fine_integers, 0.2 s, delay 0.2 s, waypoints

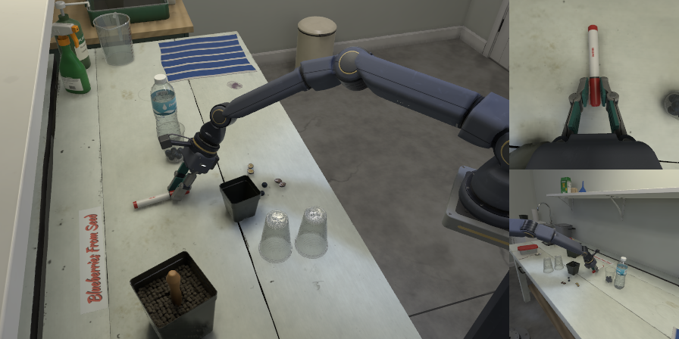R 757 127 19, 36 45 -82, 78 -62 0, 20. Camera 231 700 771, 35 -65 -67, -88 -48 0
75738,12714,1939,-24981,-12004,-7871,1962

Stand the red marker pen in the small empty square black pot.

75299,12474,3939,-24992,-12001,-7870,6
